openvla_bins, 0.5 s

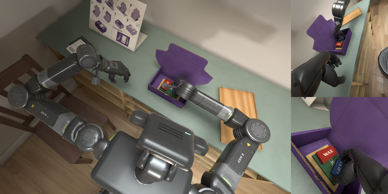R 184 -47 859, -5 40 91, 21 -89 40, 55, tips 15 12 125, 21 82 125, 5 82 125, -13 81 121, -28 78 110. L -133 -85 729, -5 40 91, -97 19 -13, 39, tips 15 -20 124, 21 -74 126, 4 -73 125, -12 -74 121, -27 -77 109. Base. Camera 1602, 5 -40 -91

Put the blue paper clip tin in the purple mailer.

128 128 128 128 128 128 168 128 107 130 128 141 129 128 138 129 127 133 128 128 132 128 128 128 128 128 128 128 103 128 128 128 128 128 128 128 128 128 128 128 128 128 128 128 128 128 128
